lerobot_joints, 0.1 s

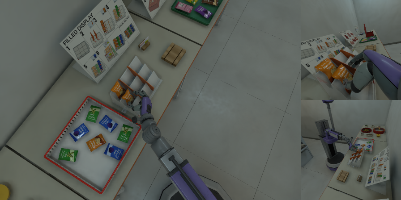R joints 0 90 48 -46 -28 113, 791 -47 109, 82 26 -51, 38 -91 14, 44, tips 15 18 122, 24 76 123, 7 78 123, -9 32 78, -18 32 71. Torso joints 534. Base. Camera 446 114 1097, 27 -21 -94, -60 -80 1
{"j1.pos": 0.3, "j2.pos": 89.9, "j3.pos": 47.6, "j4.pos": -46.3, "j5.pos": -27.8, "j6.pos": 113.3, "grip.pos": 47, "thumb_x.pos": 14.9, "thumb_y.pos": 18.3, "thumb_z.pos": 121.6, "index_x.pos": 23.8, "index_y.pos": 76.2, "index_z.pos": 123.0, "middle_x.pos": 6.7, "middle_y.pos": 77.6, "middle_z.pos": 122.8, "ring_x.pos": -8.7, "ring_y.pos": 31.7, "ring_z.pos": 78.0, "little_x.pos": -18.5, "little_y.pos": 31.8, "little_z.pos": 70.6, "t1.pos": 534.3, "forward.pos": 0.0, "left.pos": 0.0, "turn_left.pos": 0.0}

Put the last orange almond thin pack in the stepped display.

{"j1.pos": 0.4, "j2.pos": 90.1, "j3.pos": 45.0, "j4.pos": -46.0, "j5.pos": -27.8, "j6.pos": 112.9, "grip.pos": 46, "thumb_x.pos": 15.0, "thumb_y.pos": 18.7, "thumb_z.pos": 121.4, "index_x.pos": 23.8, "index_y.pos": 76.2, "index_z.pos": 123.0, "middle_x.pos": 7.2, "middle_y.pos": 77.9, "middle_z.pos": 122.6, "ring_x.pos": -8.7, "ring_y.pos": 31.7, "ring_z.pos": 77.4, "little_x.pos": -18.0, "little_y.pos": 32.0, "little_z.pos": 71.2, "t1.pos": 534.3, "forward.pos": 0.0, "left.pos": 0.0, "turn_left.pos": 0.0}
